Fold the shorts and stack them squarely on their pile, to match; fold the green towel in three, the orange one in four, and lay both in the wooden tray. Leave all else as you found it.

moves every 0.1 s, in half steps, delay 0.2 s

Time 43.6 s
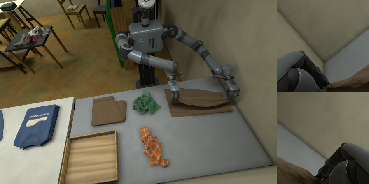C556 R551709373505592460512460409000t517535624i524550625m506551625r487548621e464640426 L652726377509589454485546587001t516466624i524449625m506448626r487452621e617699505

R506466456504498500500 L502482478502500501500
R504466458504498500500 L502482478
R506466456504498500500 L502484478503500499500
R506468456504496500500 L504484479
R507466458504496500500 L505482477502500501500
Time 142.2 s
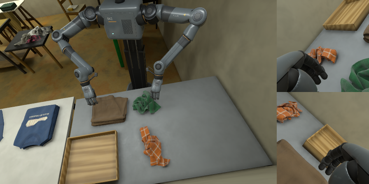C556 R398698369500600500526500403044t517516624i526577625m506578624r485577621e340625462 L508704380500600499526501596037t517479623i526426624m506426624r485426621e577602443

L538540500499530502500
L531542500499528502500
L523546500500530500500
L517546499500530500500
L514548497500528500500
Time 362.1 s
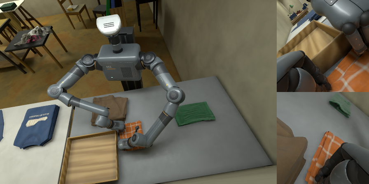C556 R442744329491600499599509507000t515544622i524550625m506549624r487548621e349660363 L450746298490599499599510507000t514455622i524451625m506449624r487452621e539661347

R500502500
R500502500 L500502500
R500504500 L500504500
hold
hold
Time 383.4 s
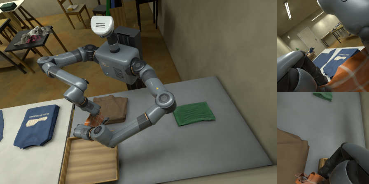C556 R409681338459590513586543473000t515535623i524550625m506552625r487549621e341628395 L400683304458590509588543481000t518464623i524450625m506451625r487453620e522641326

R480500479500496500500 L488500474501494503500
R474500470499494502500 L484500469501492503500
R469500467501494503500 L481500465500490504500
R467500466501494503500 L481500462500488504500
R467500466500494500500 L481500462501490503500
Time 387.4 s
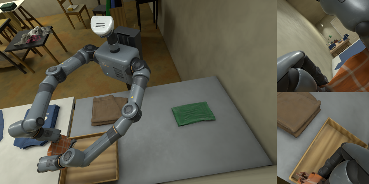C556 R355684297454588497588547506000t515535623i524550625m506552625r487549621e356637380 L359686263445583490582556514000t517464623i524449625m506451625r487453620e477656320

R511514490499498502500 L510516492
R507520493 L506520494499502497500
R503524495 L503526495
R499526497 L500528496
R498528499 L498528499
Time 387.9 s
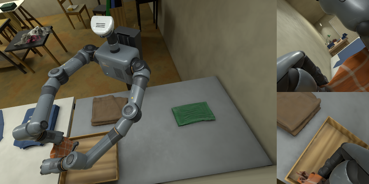C556 R358688294453588496588547508000t515535623i524550625m506552625r487549621e360639378 L362690260446584491583555513000t517464623i524449625m506451625r487453620e477657320

R497526498 L497524501
R492520498 L492522498
R485518498 L485518498
R476516497 L477516495
R474514496 L473514495
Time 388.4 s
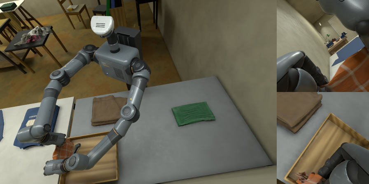C556 R356695293453588496588547508000t515535623i524550625m506552625r487549621e360643377 L360697260446584491583554513000t517464623i524449625m506451625r487453620e473662322

R480514497 L479514496
R489516498 L491516499
R502518501 L502520501
R512520503 L511520502
R517522503 L517522503
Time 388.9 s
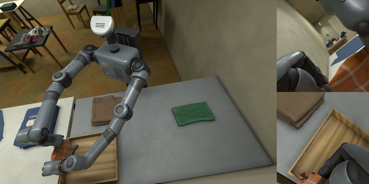C556 R351700292453588496588547507000t515535623i524550625m506552625r487549621e363645376 L355701259446584491583554513000t517464623i524449625m506451625r487453620e463665326

R518522504500498500500 L520524503
R518522504 L520522503
R517522503e492502502 L517522503
R517522503e493500503 L517522503
R514520504 L517520503501500498500
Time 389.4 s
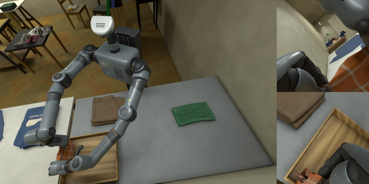C556 R356706293453588496588547508000t515535623i524550625m506552625r487549621e360648377 L360707260446584491583555513000t517464623i524449625m506451625r487453620e469668324

R516520505499500497500 L517520503
R517520503 L515520502
R517520503 L517522503
R517520503 L517522503499500497500
R517520503501500498500 L517520503
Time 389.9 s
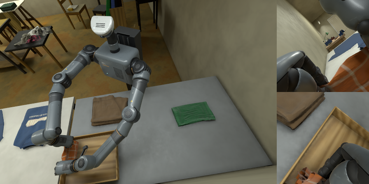C556 R360711294454589495588546508000t515535623i524550625m506552625r487549621e359650378 L364712260447584491583554514000t517464623i524449625m506451625r487453620e473671324

R517520503 L517522503
R517520503499500497500 L517522503501500498500
R517520503499500497500 L517520503
R515520502 L517520503499500497500
R517522503499500497500 L515520502
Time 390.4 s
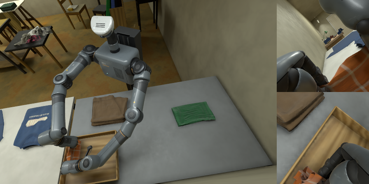C556 R365717295455589496589545508000t515535623i524550625m506552625r487549621e359652378 L369719261448585491584552514000t517464623i524449625m506451625r487453620e478674324

R517522503 L516520500501500498500
R515520502501500498500 L518522502501500498500
R517520503501500498500 L517522503499500497500
R517520503499500497500 L517520503499500497500
R517520503499500497500 L517520503502500497500
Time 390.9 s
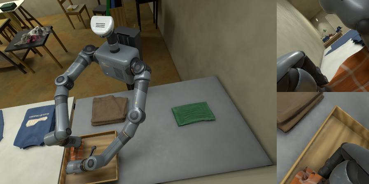C556 R369723295457590496590543508000t515535623i524550625m506552625r487549621e359656378 L373724262450586492585551514000t517464623i524449625m506451625r487453620e481676324

R516520505500500496500 L517520503502500497500
R516520505500500496500 L517520503500500496500
R517520503 L517520503
R517520503499500497500e503504499 L517520503499500497500
R517520503500500496500 L517522503500500496500
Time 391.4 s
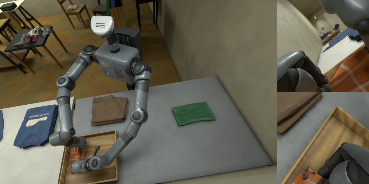C556 R374729296460591496591540508000t515535623i524550625m506552625r487549621e360659378 L378731263453588492587548514000t517464623i524449625m506451625r487453620e485677324

R517520503500500496500 L515522502
R516522505 L515520502500500496500
R516520505499500497500 L517520503
R517520503500500496500 L517520503500500496500
R515516502500500496500 L515516502
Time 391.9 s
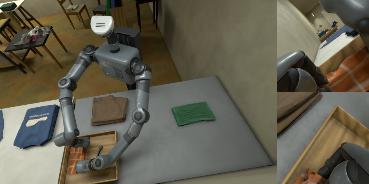C556 R379735297462593497592538508000t515535623i524550625m506552625r487549621e361661378 L382736264456589492588545514000t517464623i524449625m506451625r487453620e487679325

R511514502 L511512502501500498500
R508510502499500497500 L508512502501500498500
R505508503 L506508501
R502504501
hold
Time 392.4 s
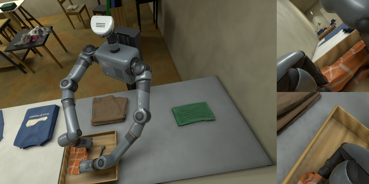C556 R382739298465594497593535508000t515535623i524550625m506552625r487549621e363664378 L386741264458590493589543515000t517464623i524449625m506451625r487453620e489680325

hold
R502500501501500498500 L502500501499500497500
R503500502 L503500502
R506500501500500496500 L506500501500502496500
R508500502500500496500 L509502501501502494500
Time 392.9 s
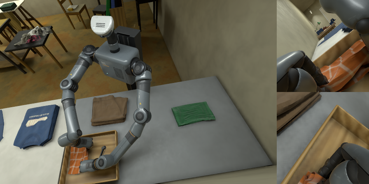C556 R382739298466594497594534508000t515535623i524550625m506552625r487549621e363664378 L386741264458591493589542515000t517464623i524449625m506451625r487453620e489680325

R510502504501500494500 L512502500501500494500
R512504503501500491500 L512504503502500492500
R512504503502500489500 L511504502502500489500
R510506504502500489500 L509502501502500489500
R508506502501500491500 L509504501501500491500
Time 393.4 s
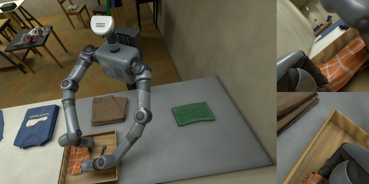C556 R385740298472596498596528509000t515535623i524550625m506552625r487549621e363665378 L389742265464593495592536515000t517464623i524449625m506451625r487453620e491677324

R508506502500500493500 L508504502500500493500
R506504501501500494500 L506504501501500494500
R503502502500500496500
R502502501 L500502500
L500502500
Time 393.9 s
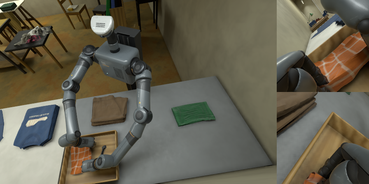C556 R388741299479598499597521509000t515535623i524550625m506552625r487549621e364667378 L392743265471596496594529515000t517464623i524449625m506451625r487453620e491673322

hold
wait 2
R502500501501500498500t506533485i499482491m500490494r500501500 L502500501499500497500t504469485i498520490m500509494r500497501
R504500500500502496500t503515494i500498498m500502498r499508501 L503500502499500495500t501486494i500503497m500496498r499488502
R506500501t502494499i502516500m500515500r498518501 L504500500501500494500t500508500i501485500m500486500r498479501
R506500501500500496500t502485501i502521500m500518500r498520500 L506500501t500517501i502480500m500482500r498478500
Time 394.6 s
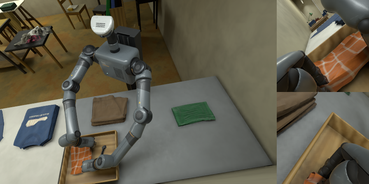C556 R388742299479598498597521509000t515535623i524550625m506552625r487549621e364667378 L392743265471596496594529515000t517464623i524449625m506451625r487453621e491673322

R506500501500500496500t502481501i502521499m500517500 L508500502500500496500t500521501i502479499m500485499
R508500502500500496500t500488501i501511500m500509500r499508499 L508498502500500496500t500511501i501489500m500488500
R508498502500500496500t500496500i500503500m500503500 L508496502500500496500i500497500m500494500r500498499
R509498501500500496500i500499500 L508498502500500496500
R509498501500500496500t500501500 L506498501500500496500t500499500
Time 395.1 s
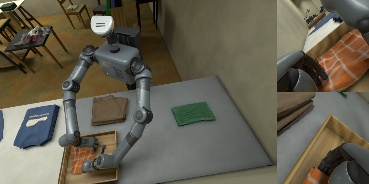C556 R390742299484599499598516509037t517520623i526574624m506573625r485571621e364668378 L394743266476597496596524515035t517480623i526427624m506430624r485427622e491670321

R508500502500500496500 L508498502500500496500
R508498502499500495500 L511498502500500496500
R511498502499500495500 L511496502502500497500
R512498503 L510498504502500497500
R514496504 L512498503
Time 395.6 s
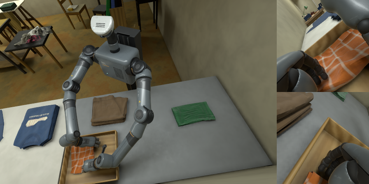C556 R392741300488599499599512509037t517520623i526573624m506573625r485573621e363669379 L396743266480598496597520515036t517480624i526427625m506427624r485427621e492667321

R512494503 L514494504
R513494501 L512492503
R511488502e496488495 L511488502
R511482502 L509482501
R506474501501500503500 L506472501499500502500
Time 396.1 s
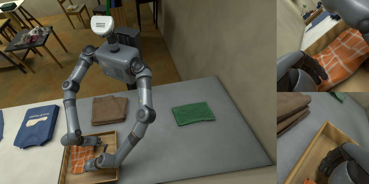C556 R396740300489599499599511509037t517520624i526573624m506573625r485573621e363669379 L400742267482598497597518516036t517479624i526427625m506427624r485427621e495665320

R503466502 L503464502500500504500
R500456500500500504500 L501458503500500504500
R497452498500500504500 L497452501500500504500
R494448499500500504500 L494446499500500504500
R491444499500500504500 L492444498500500504500
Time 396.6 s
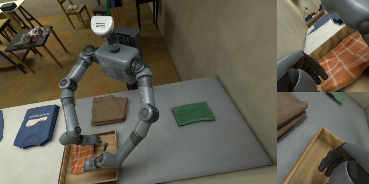C556 R397732300487599499599513509037t517520624i526573624m506573625r485573621e360664379 L401734267480598496597521516036t517479624i526427625m506427624r485427621e500660320

R491448499500500504500 L490448501500500504500
R491456499e493474500 L491456499500500504500
R496474500501500503500e497482501 L494474499
Re500494500
hold
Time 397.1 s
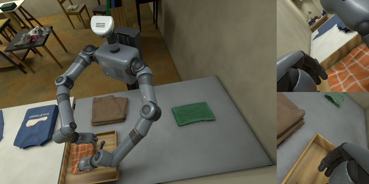C556 R395720300483599498598517509037t517520624i526573624m506573625r485573621e357657380 L399721267476597496596524516036t517479624i526427625m506427624r485427621e502653319

L500500500
Rt500497500i500503500m500503500r500504500 L502498501t500503500i500497500m500497500r500497500
R501498503500504500500t500496500i500504500m500504500 L503496502t500504500i500496500m500496500r500496500
R500496504499510497500 L506494501
R499494506499514497500 L512494500500496500500
